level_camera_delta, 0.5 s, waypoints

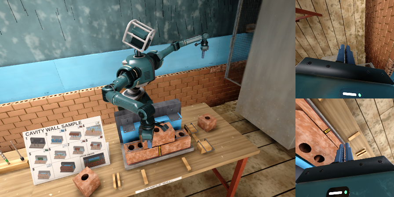R -33 612 574, 1 100 0, -14 0 -99, 6. L 545 510 1655, -1 100 0, 14 0 99, 5. Base. Camera 1555, -4 51 86, 100 7 0

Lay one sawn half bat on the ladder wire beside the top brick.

R489577466499529500502 L500500500500500500503
